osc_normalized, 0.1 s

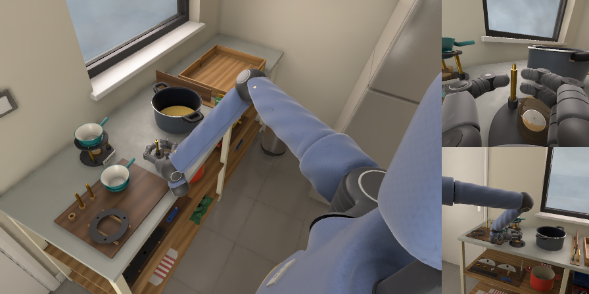R 860 -379 939, 91 -42 1, -42 -91 -2, 19, tips 0 -22 159, 15 19 160, -15 20 160. Base. Camera 178 181 1825, 36 -59 -72, -80 -59 8

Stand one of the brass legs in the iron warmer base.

[0.000, 0.000, 0.000, 0.000, 0.000, 0.000, 0.66, 0.000, 0.000, 0.000, 0.000, 0.000, 0.000, 0.000, 0.000, 0.000, 0.000, 0.000, 0.000]
